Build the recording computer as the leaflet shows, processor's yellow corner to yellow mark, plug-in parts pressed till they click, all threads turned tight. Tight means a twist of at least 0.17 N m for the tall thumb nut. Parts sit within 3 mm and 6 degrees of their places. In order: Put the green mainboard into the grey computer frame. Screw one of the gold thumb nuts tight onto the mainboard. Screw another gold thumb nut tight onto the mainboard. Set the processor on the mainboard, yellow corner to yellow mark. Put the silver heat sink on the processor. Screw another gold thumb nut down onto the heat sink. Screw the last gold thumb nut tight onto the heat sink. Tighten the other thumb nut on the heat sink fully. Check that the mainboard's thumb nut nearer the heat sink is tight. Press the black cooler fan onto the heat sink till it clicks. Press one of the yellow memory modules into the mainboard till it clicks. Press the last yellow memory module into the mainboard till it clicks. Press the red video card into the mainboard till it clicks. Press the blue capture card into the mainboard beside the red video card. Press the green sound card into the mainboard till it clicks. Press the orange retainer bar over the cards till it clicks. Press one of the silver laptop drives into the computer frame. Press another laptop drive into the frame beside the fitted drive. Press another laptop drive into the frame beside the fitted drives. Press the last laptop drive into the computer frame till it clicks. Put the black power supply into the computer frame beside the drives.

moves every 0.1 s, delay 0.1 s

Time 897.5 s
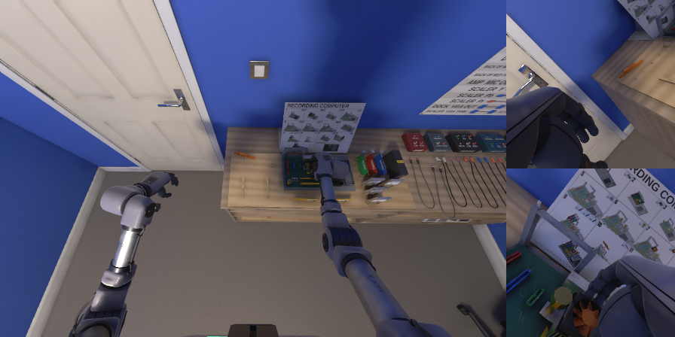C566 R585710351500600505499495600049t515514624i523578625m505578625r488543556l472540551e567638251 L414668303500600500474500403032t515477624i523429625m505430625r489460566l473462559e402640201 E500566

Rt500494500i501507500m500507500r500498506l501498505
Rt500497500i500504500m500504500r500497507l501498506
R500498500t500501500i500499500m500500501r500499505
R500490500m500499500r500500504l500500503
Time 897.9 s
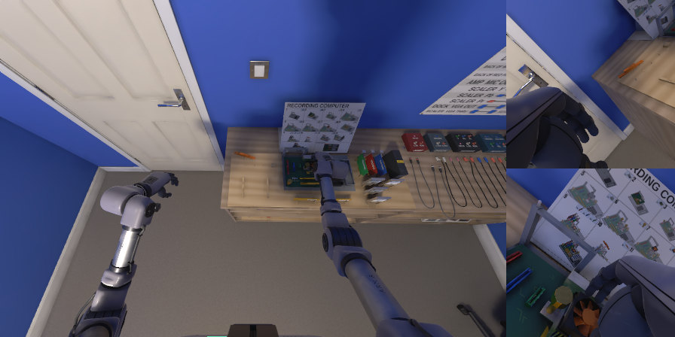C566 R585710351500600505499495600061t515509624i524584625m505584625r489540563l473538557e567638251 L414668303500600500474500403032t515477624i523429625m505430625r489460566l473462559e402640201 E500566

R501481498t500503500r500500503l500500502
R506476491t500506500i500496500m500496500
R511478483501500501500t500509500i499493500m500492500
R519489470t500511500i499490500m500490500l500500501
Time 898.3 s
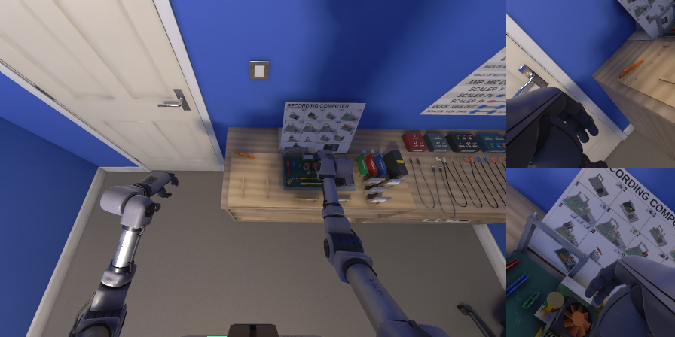C566 R586702349500600505499495600052t515513624i524580625m505581625r489540566l473538559e568640247 L414668303500600500474500403032t515477624i523429625m505430625r489460566l473462559e402640201 E500566

R525502460501500500500t500511500i499489500m500489500
R529509453t500510500i499489500m500489500
R530511451501500500500t500508500i500495500m500495500
R529511453t500502500i500495500m500495500
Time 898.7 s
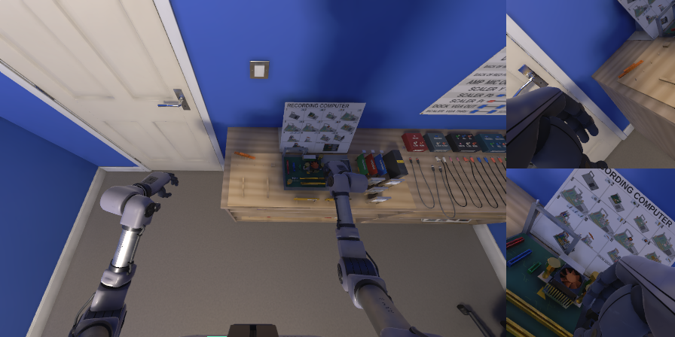C566 R595702335500600506500494600029t515525624i522569625m505569625r489540566l473538560e578645229 L414668303500600500474500403032t515477624i523429625m505430625r489460566l473462559e402640201 E500566

R529511452501501501500t500503500m500497500
R528511454t501507499i500495499m500495499r500500499l500500499
R525510459501500500500t500501500i500499500m500499500r500500501l500499500
R520507469501500500500t500501500i500498500m500499500r500500501
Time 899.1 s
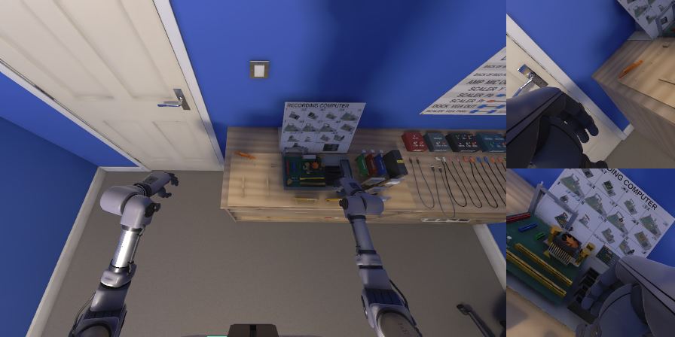C566 R607706315500600508501492600018t515530624i522563625m505564625r489540566l473538560e590644210 L414668303500600500474500403032t515477624i523429625m505430625r489460566l473462559e402640201 E500566

R513504480t500498500i500501500m500501500r500500501
R506502491t500499500
Ri500501500r500500499
Rl500501500
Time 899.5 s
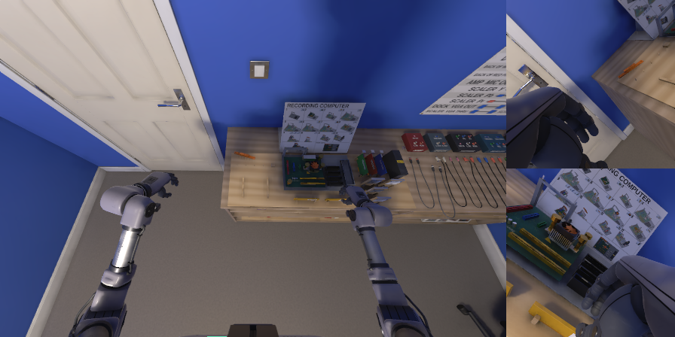C566 R614709305500600509501491600018t515530624i522563625m505564625r489540567l473537560e597641201 L414668303500600500474500403032t515477624i523429625m505430625r489460566l473462559e402640201 E500566

hold
R500502500
R500508500
R500515501
R500518501
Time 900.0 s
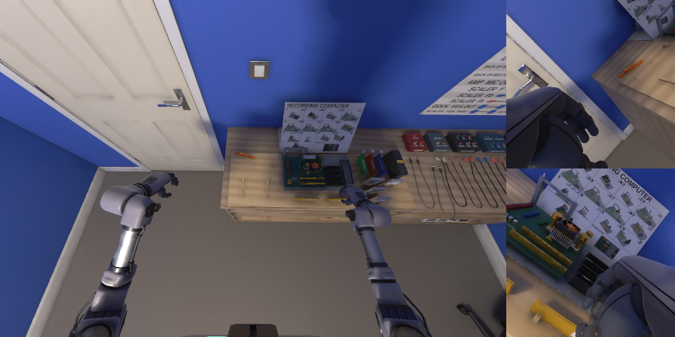C566 R614711305500600509501491600018t515530624i522563625m505564625r489540566l473538560e596641201 L414668303500600500474500403032t515477624i523429625m505430625r489460566l473462559e402640201 E500566

R500518500
R500517500
R500514500
R501507500
